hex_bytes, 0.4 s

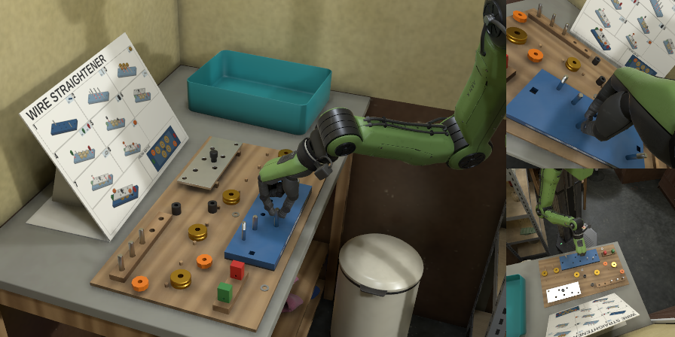R 61 744 973, 0 100 0, -93 0 37, 0, tips 15 36 124, 16 55 125, 7 45 63, -10 43 55. Base. Camera 808, 1 55 83, 100 -2 0

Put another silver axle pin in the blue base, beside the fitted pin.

7FF8028458008007E3FEC800800800800800800800800800800800800800800800
